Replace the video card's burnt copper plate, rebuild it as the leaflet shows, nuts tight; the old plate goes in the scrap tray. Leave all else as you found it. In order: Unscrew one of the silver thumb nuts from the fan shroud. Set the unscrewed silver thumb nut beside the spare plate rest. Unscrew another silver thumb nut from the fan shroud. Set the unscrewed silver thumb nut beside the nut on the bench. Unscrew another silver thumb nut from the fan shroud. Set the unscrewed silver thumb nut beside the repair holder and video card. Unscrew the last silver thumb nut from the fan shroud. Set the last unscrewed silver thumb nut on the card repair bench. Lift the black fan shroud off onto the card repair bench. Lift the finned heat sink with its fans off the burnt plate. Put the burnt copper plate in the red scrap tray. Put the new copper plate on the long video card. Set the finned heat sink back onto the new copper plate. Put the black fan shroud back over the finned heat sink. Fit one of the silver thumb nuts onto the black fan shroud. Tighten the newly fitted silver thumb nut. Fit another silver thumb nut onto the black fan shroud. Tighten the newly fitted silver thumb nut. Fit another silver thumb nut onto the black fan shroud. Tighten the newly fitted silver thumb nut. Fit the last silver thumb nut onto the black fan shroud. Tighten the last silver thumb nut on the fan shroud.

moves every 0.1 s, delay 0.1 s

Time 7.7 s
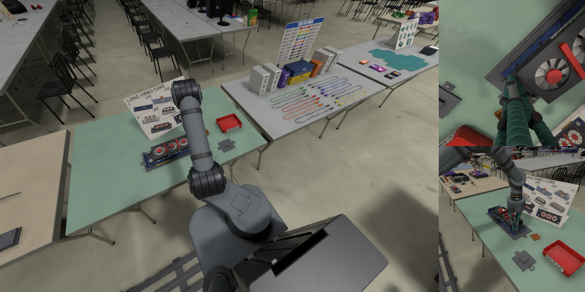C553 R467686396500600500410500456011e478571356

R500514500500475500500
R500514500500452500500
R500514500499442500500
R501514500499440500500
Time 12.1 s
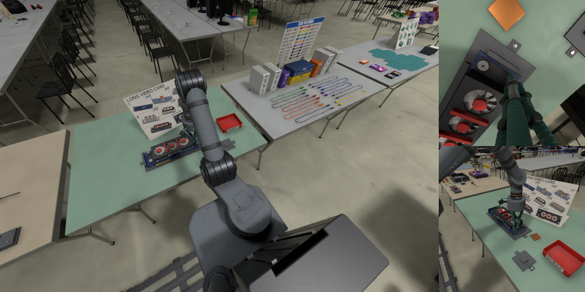C553 R467684396500600500599500516011e482566360

R500500500500556499500
R500500500501557500500
R500500500501556500500
R500500500500556499500
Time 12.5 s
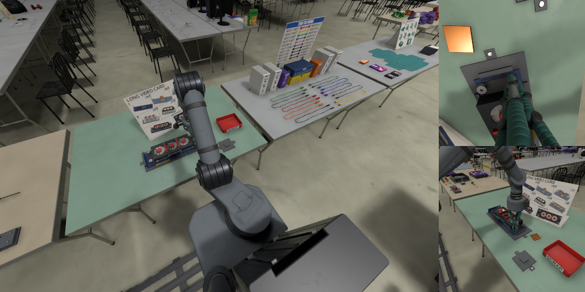C553 R467684396500600500578500437011e481567358

R500500500500556499500
R500500500500557500500
R500500500500556500500
R500500500500556499500
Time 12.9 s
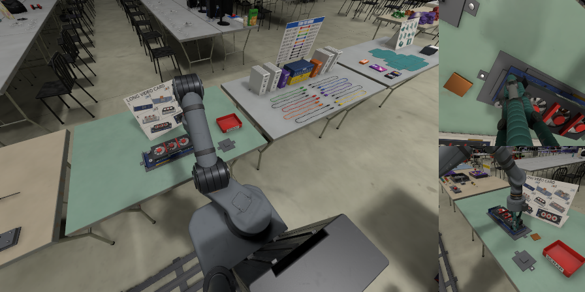C553 R467684396499600500504500400011e480568357

R500501500500556499500
R499501500500556499500
R500500500500556500500
R500500500500553500500
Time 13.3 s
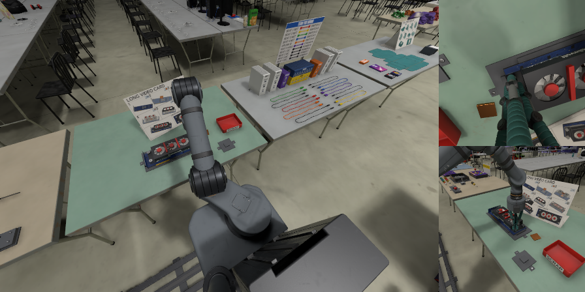C553 R467684396500600500429500430011e479570355

R500504500500533499500
R500508500500511499500
R500507500
hold
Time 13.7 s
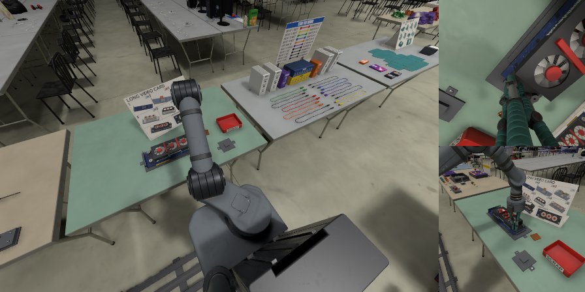C553 R467685396500600500407500464011e478571355

hold
R500506501500475500500
R500506501500450500500
R500506501500440500500
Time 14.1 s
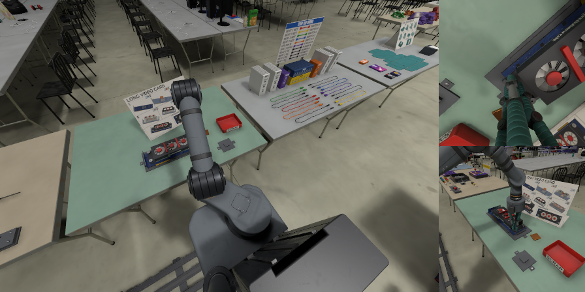C553 R467685396500600501418500443011e478571355

R500506501500439500500
R500506500500439500500
R501506500499438500500
R501506501499438500500
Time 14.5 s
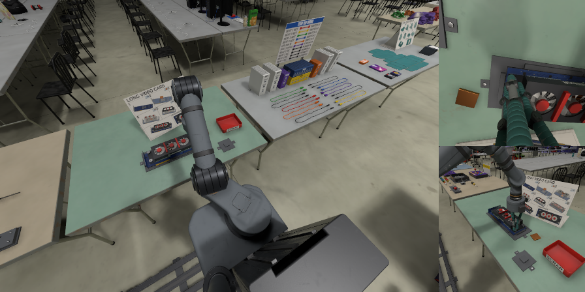C553 R466685396500600501494501400011e479569357

R501506501499439500500
R501506501500439501500
R501506501500439501500
R501506501500439500500
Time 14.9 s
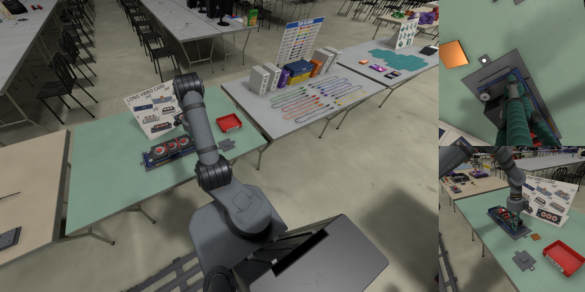C553 R466685396499600500574501433011e480568359

R502506501500439500500
R502506501500439500500
R502506502500439500500
R502506502500439500500
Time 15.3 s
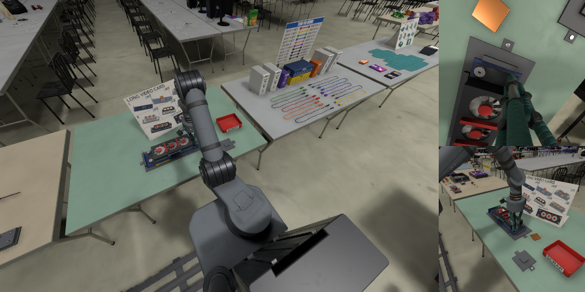C553 R466685396499600501599500516011e481567360

R501506502500438500500
R501506502500438499500
R501506502500439499500
R501506502500439500500
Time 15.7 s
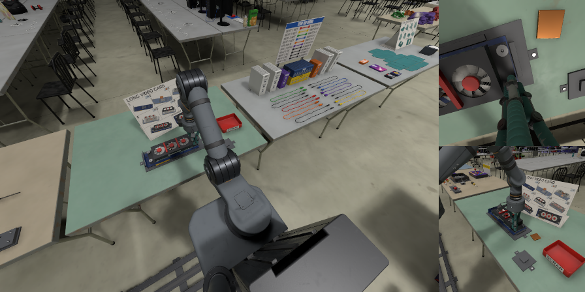C553 R466685396500600500549500587011e483567362

R501506502500438500500
R501506503500439500500
R501506502500439500500
R500506502500439500500
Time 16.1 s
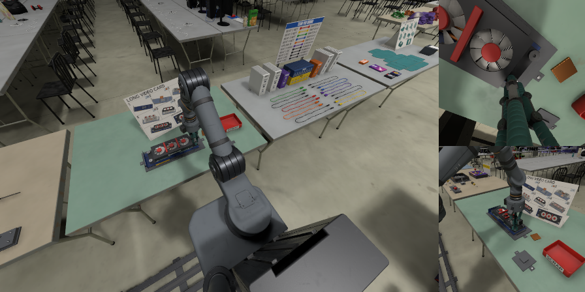C553 R466685396500600500463500593011e484567363

R500506502500439500500
R500506502500439500500
R500505502500442500500
R500501502500463500500
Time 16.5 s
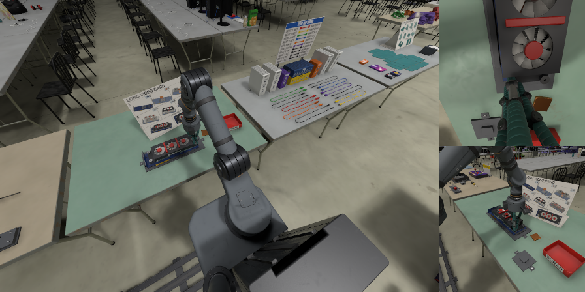C553 R466685396500600500405500530011e486567364

R500497501500490500500
R500497501501522500500
R500498500501547500500
R500499499500557500500
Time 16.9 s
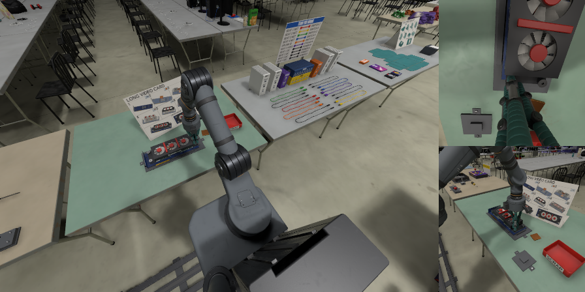C553 R467684396500600500405500532011e487566363

R500500500500560500500
R500500501500560500500
R500500500500560500500
R500500499500560499500
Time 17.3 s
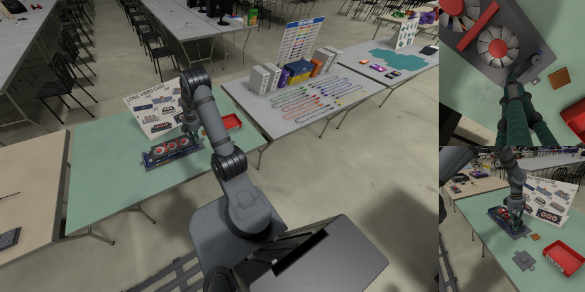C553 R467684396499600500466500594011e486566362

R500500500500560499500
R500500500500560500500
R500501500500560500500
R500500500500560499500
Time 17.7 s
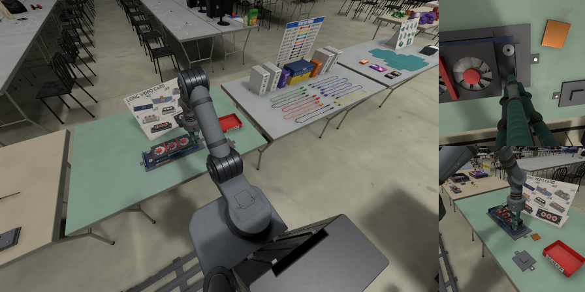C553 R467684396500600500552500585011e484566361

R500500500500560499500
R500500500500559500500
R500500500500560500500
R500500500500560499500
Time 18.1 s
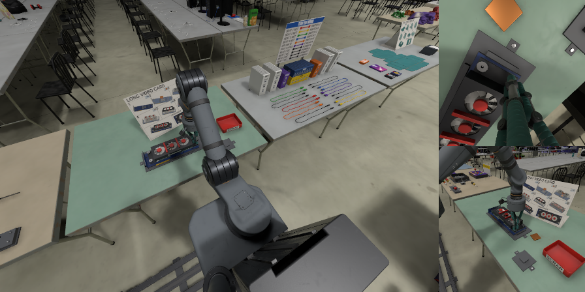C553 R467684396500600500599500512011e483566360

R499501500500559499500
R500501500500560499500e494504493
R500500500501560499500
R500500499501560499500
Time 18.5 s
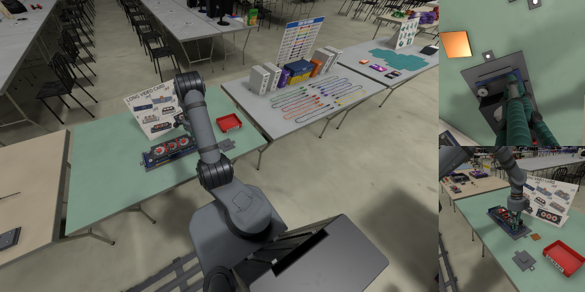C553 R467684396500600499571500430011e481567359

R500500500500559500500
R500500501500560500500
R500500500500560499500
R500500499500560499500
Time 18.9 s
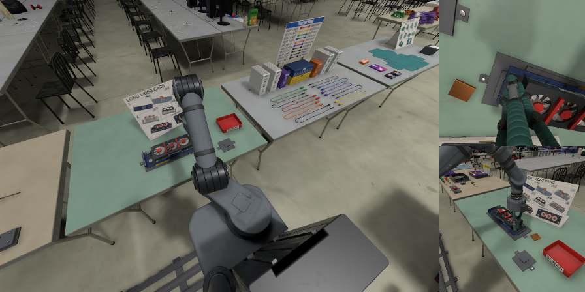C553 R467684396499600500490500401011e480569356

R500500500500559499500
R500500501500559499500
R500501500500556499500
R500505500500535500500
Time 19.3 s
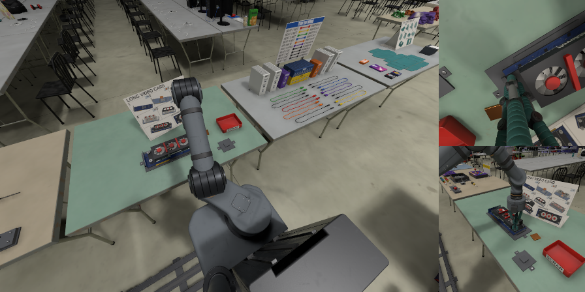C553 R467684396500600500417500445011e479570355

R500508500500513500500
R500506500
hold
hold
R500506500500474500500
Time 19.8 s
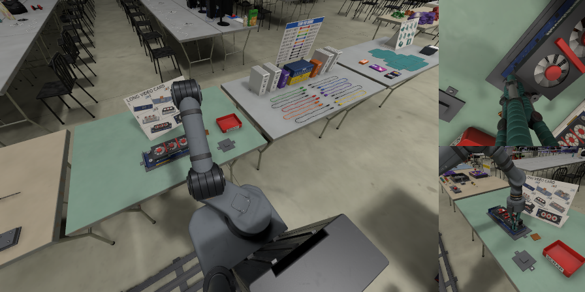C553 R467685396500600500407500464011e478571355

R500506500500449500500
R500506500500440500500
R500506500500439500500
R500506500500438500500
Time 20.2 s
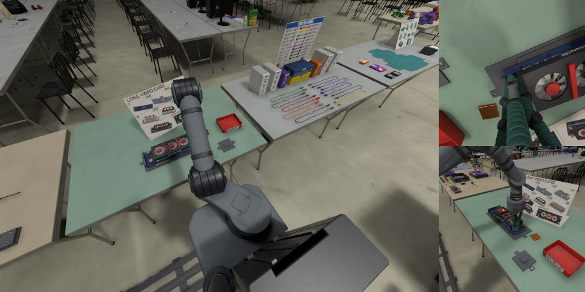C553 R466685396500600500441500419011e479570356

R501506500500438500500
R501506500499439500500
R501506500499439500500
R501506500500439500500
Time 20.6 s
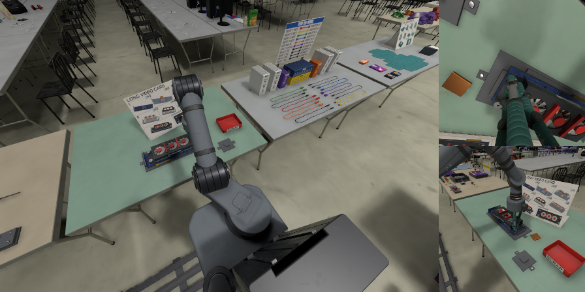C553 R466685396500600500527500404011e480569358

R502506501500439500500
R502506501500439500500
R502506501499438500500
R502506501499439500500
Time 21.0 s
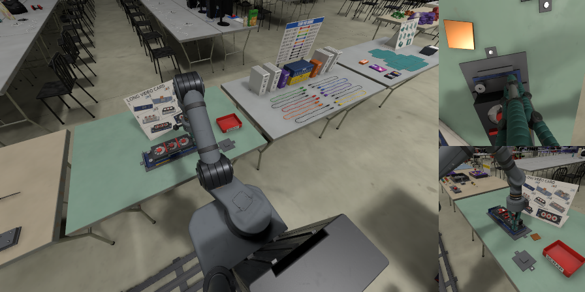C553 R466685396500600501592500461011e481567360

R502506502500439500500
R502506502500439500500
R502506502500439500500
R501506502500439500500
